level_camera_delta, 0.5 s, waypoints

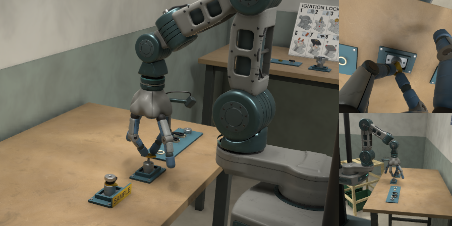R -21 523 1325, 0 100 0, -83 0 -55, 5, tips 0 -11 157, 98 0 155, 0 13 158, -98 0 156. Camera 594, 2 31 95, 100 -6 0

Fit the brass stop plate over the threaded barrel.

R500514499500500500495t500508495i500500500m500487493r500500500
